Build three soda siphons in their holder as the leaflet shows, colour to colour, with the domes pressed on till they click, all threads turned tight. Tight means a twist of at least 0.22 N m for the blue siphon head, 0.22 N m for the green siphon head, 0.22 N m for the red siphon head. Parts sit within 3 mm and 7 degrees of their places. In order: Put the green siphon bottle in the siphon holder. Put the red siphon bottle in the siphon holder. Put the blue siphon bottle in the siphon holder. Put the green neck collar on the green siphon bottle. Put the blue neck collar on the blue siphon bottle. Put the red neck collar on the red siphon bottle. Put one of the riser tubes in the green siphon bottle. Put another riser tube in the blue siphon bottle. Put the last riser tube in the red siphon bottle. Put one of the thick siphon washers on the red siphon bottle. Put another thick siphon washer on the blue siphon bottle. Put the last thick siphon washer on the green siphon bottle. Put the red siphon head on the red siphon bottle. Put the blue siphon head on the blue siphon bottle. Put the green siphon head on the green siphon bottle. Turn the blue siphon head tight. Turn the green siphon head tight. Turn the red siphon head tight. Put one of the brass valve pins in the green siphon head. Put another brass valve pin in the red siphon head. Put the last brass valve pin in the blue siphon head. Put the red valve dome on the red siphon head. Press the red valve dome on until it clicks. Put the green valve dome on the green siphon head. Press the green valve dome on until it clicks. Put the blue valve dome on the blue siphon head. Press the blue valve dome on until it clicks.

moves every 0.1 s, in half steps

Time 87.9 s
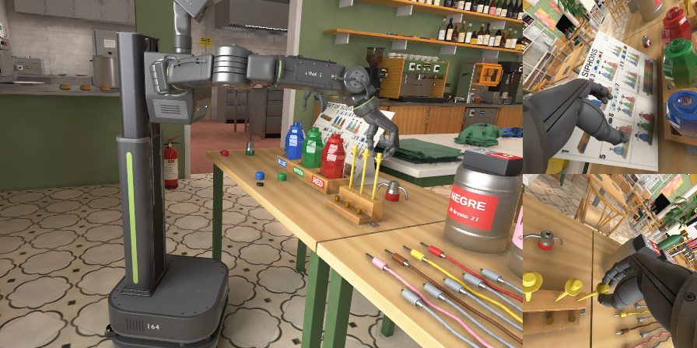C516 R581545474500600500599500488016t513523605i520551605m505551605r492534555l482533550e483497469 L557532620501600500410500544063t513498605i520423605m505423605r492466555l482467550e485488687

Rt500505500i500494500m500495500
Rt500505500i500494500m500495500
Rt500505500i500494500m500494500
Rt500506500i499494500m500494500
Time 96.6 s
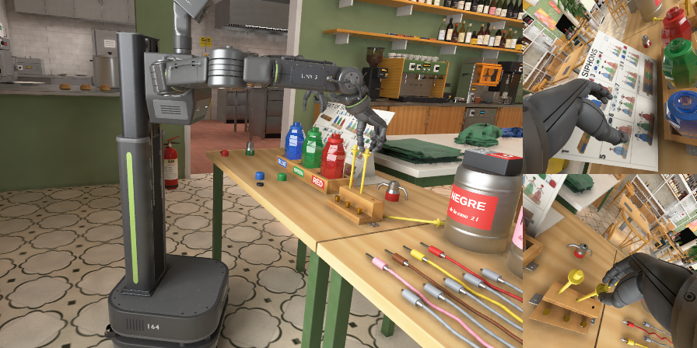C516 R576545485500600500597500524016t513525605i520552606m505555605r492534555l482533550e480498466 L557532620501600500410500544063t513498605i520423605m505423605r492466555l482467550e485488687

Rt500505500i500494500m500496501
Rt500505500i500494500m500496501
Ri500495500m500495500
Rt500500499i500499499m500494499
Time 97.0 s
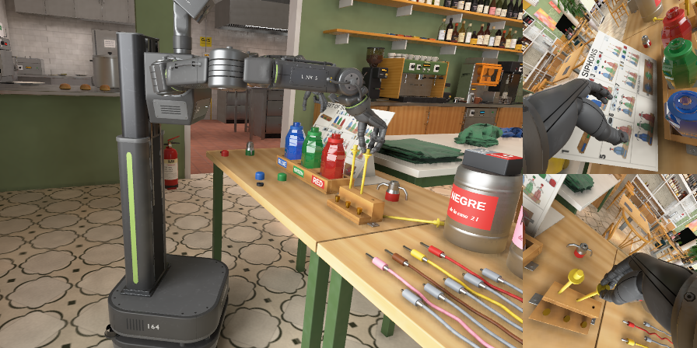C516 R576545485500600500597500524007t512529605i521547606m505550606r492534555l482533550e480498466 L557532620501600500410500544063t513498605i520423605m505423605r492466555l482467550e485488687

Rm500494499
Rt501505499i499496499m500499500
Rt501511498i499494499m500499499r500500499l500500499
Rt499504500i498496499m499496498r500500498l500500498
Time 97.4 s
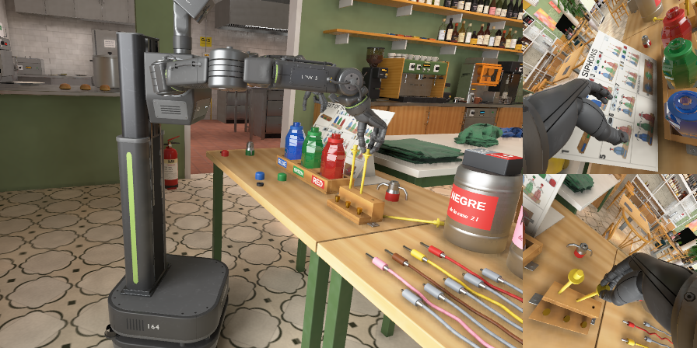C516 R576545485500600500597500524005t513529605i520546606m505548606r492534555l482533550e480498466 L557532620501600500410500544063t513498605i520423605m505423605r492466555l482467550e485488687

Rt500505499i499500500
Ri499501500
Rt500506498m499495497
hold
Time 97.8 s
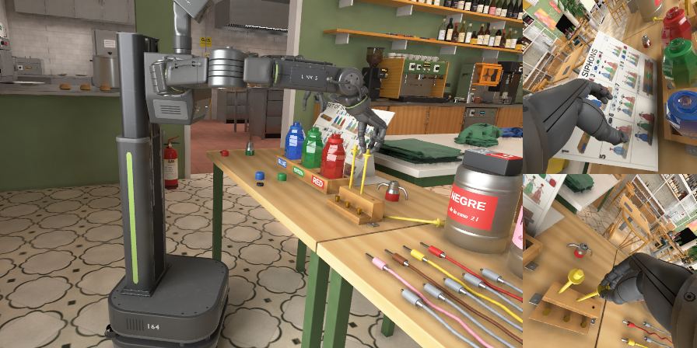C516 R576545485500600500597500524005t512529605i520547606m504547605r492534554l482533548e480498466 L557532620501600500410500544063t513498605i520423605m505423605r492466555l482467550e485488687

Rt500505498
hold
hold
hold
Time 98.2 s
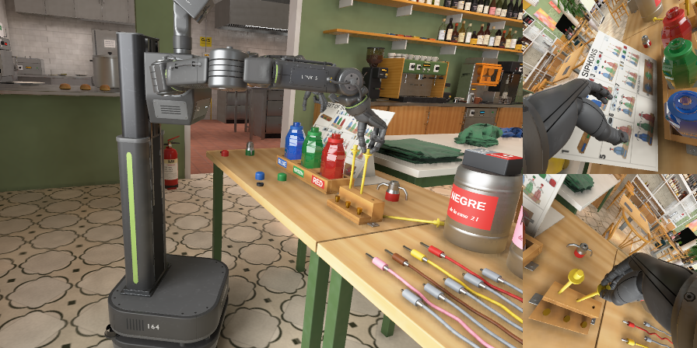C516 R576545485500600500597500524005t513530605i519547606m503546605r492534554l482533548e480498466 L557532620501600500410500544063t513498605i520423605m505423605r492466555l482467550e485488687

hold
R498480500
R498456500
R498424502
R498400506
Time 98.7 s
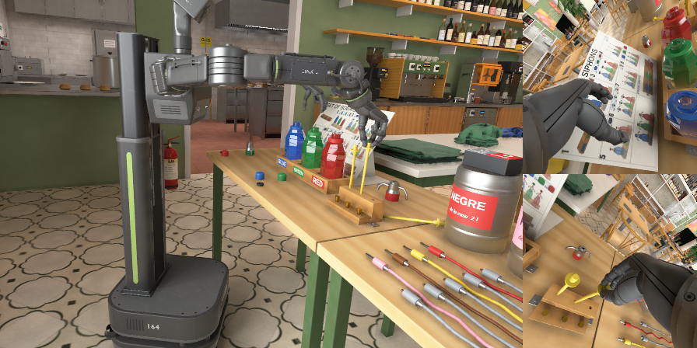C516 R576539485500600500597500524005t513530605i519547606m503546605r492534554l482533548e480496467 L557532620501600500410500544063t513498605i520423605m505423605r492466555l482467550e485488687

R507394528e519454529
R519402555e533452545
R534424585
R541444603
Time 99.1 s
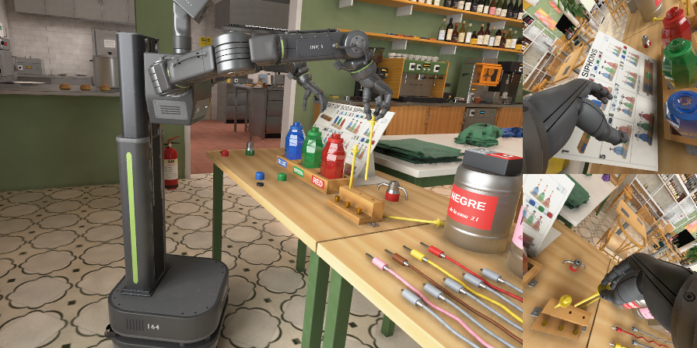C516 R578523491500600500597500524005t513530605i519548606m503546604r492534554l482533548e484488473 L557532620501600500410500544063t513498605i520423605m505423605r492466555l482467550e485488687

R545456613
R545460617
R539460619
R531458619e543476603
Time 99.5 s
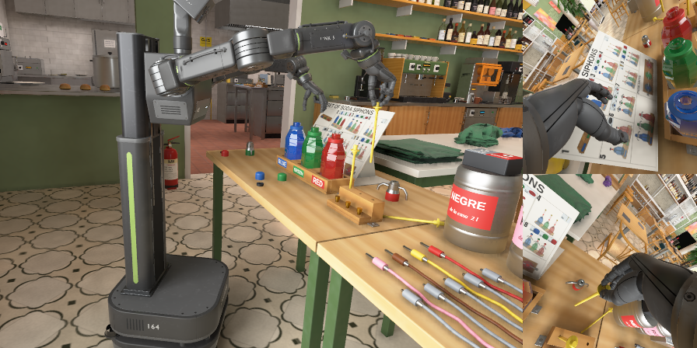C516 R588514514499600500597501524005t513530605i519548606m503546604r492534554l482533548e494485489 L557532620501600500410500544063t513498605i520423605m505423605r492466555l482467550e485488687

R515456620e531472593
R499454620
R477452617
R457454611
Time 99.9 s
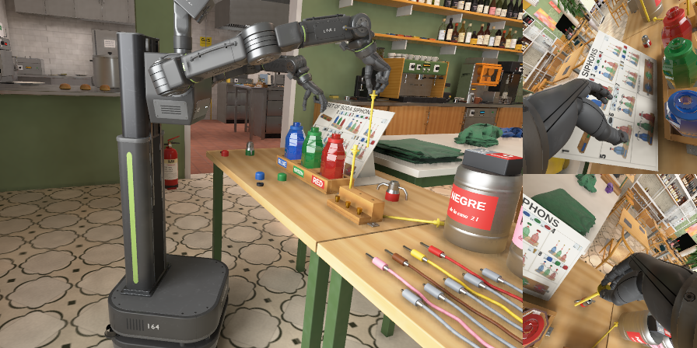C516 R589507536500600500597500524005t513530605i519548606m503546604r492534554l482533548e498479503 L557532621501600500410500544063t513498605i520423605m505423605r492466555l482467550e485488687

R435454600
R421456592e478454499
R408458583e472450493
R400460577e470450493
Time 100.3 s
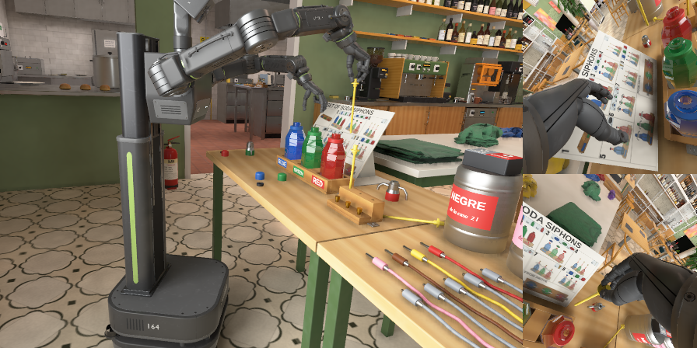C516 R577499553500600499597500523005t513530605i519548606m503546604r492534554l482533548e495471503 L557532621501600500410500544063t513498605i520423605m505423605r492466555l482467550e485488687

R396462573
R398464569e470450503
R406474563e468448509
R421490552e474458511
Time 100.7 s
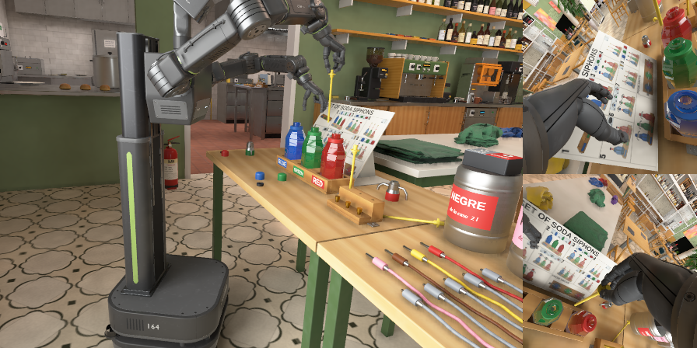C516 R559493567501600499597499523005t513530605i519548606m503546604r492534554l482533548e489461503 L557532621501600500410500544063t513498605i520423605m505423605r492466555l482467550e485488687

R447510535
R472524515
R490522504
R496512498
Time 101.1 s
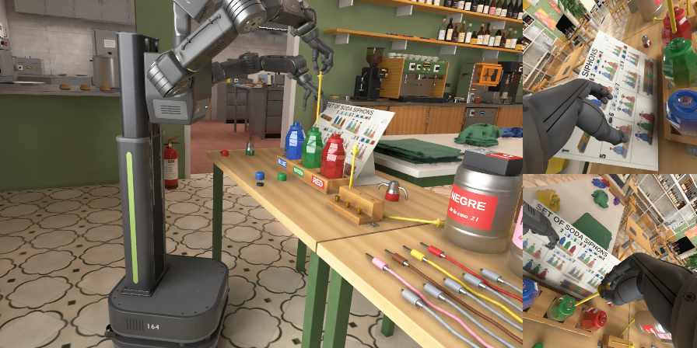C516 R553496571500600500597500523005t513530605i519548606m503546604r492534554l482533548e487459503 L557532621501600500410500544063t513498605i520423605m505423605r492466555l482467550e485488687

hold
hold
hold
hold
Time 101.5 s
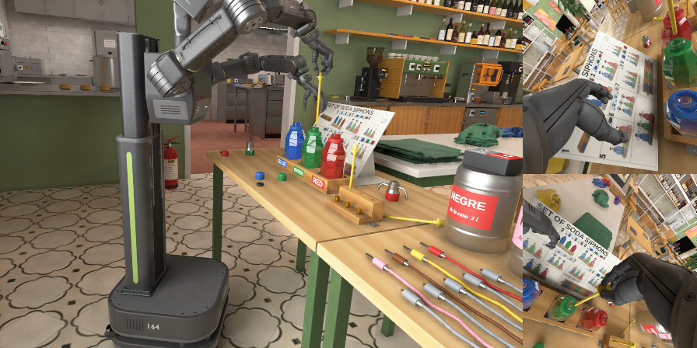C516 R553496571500600500597500524005t513530605i519548606m503546604r492534554l482533548e487459503 L557532621501600500410501544063t513498605i520423605m505423605r492466555l482467550e485488687

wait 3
R498498496
hold
hold
R496500496
hold
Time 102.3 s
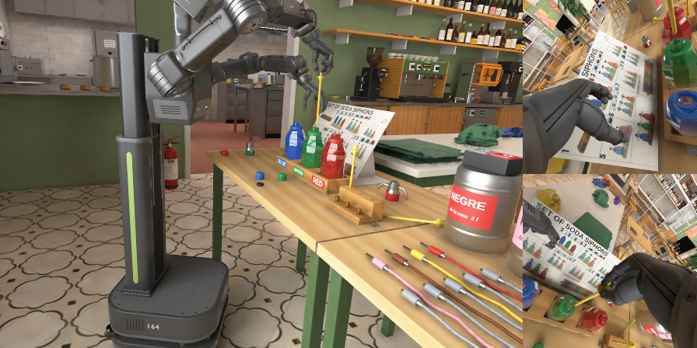C516 R553496571500600500597500524005t513530605i519548606m503546604r492534554l482533548e487459503 L557532621501600500410500544063t513498605i520423605m505423605r492466555l482467550e485488687

hold
R500508498506500504500
R502518500512500506500
R502530498
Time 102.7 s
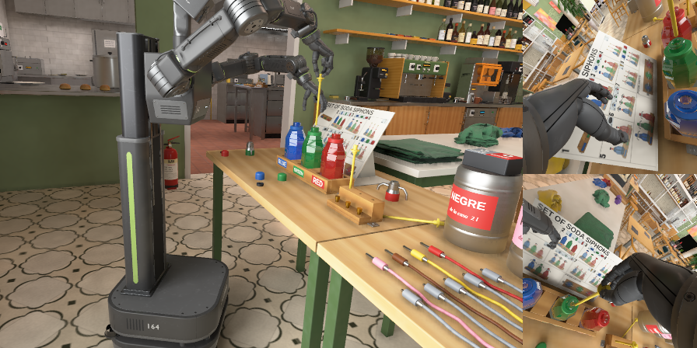C516 R553498571498600503597501524005t513530605i519548606m503546604r492534554l482533548e488461502 L557532621501600500410501544063t513498605i520423605m505423605r492466555l482467550e485488687

R498540498506500502500
R496552498
R496566498
R498580498e512522492
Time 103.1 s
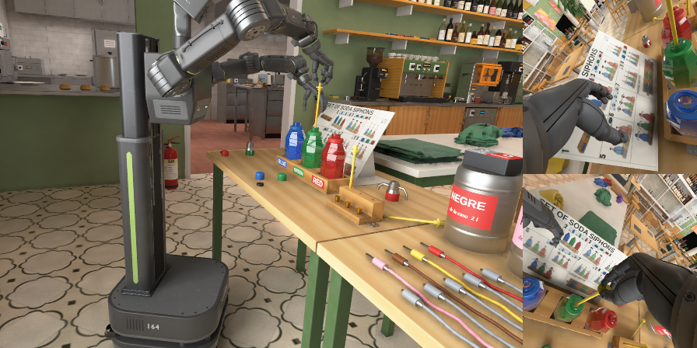C516 R553507571497600505597502524005t513530605i519548606m503546604r492534554l482533548e489464499 L557532621501600500410501544063t513498605i520423605m505423605r492466555l482467550e485488687

R498588498
R498594498
R496594498
R496586498
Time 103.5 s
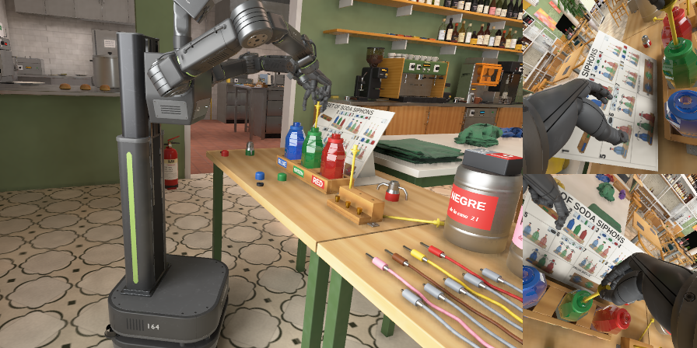C516 R553523571497600505597502524005t513530605i519548606m503546604r492534554l482533548e492469498 L557532621501600500410500544063t513498605i520423605m505423605r492466555l482467550e485488687

R496576498e516526502
R496558498
R496542498
R498522498
